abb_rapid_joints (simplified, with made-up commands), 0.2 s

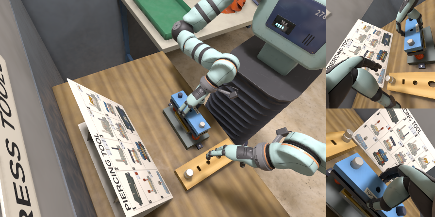R joints 39 26 -54 115 58 -131 123, 413 -73 119, -1 -4 -100, 98 -18 -1, 48, tips 13 10 105, 20 71 105, 5 70 106. L joints 60 57 -61 101 96 -59 13, 492 133 186, 0 0 -100, -55 83 0, 81, tips 13 10 103, 20 -86 105, 5 -89 105. Torso joints 374. Base. Camera 784 114 741, -40 -35 -85, -75 66 9
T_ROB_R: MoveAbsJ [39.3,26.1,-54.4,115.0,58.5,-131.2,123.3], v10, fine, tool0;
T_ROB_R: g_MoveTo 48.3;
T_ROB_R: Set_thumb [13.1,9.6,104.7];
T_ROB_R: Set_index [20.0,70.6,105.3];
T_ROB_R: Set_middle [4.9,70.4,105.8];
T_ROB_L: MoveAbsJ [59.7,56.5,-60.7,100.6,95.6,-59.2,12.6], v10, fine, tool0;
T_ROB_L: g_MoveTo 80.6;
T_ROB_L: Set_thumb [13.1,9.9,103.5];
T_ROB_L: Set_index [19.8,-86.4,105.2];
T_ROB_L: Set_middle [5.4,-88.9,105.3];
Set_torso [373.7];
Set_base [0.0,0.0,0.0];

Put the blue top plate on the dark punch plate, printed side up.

T_ROB_R: MoveAbsJ [39.1,26.2,-54.6,114.9,57.9,-130.6,123.0], v10, fine, tool0;
T_ROB_R: g_MoveTo 33.3;
T_ROB_R: Set_thumb [14.1,28.6,100.7];
T_ROB_R: Set_index [19.5,61.6,104.3];
T_ROB_R: Set_middle [4.9,60.9,103.3];
T_ROB_L: MoveAbsJ [59.8,55.8,-61.0,100.0,94.2,-58.9,14.3], v20, fine, tool0;
T_ROB_L: g_MoveTo 74.6;
T_ROB_L: Set_thumb [13.1,1.4,104.4];
T_ROB_L: Set_index [19.8,-81.4,105.2];
T_ROB_L: Set_middle [5.4,-82.9,105.3];
Set_base [0.1,-0.1,0.0];
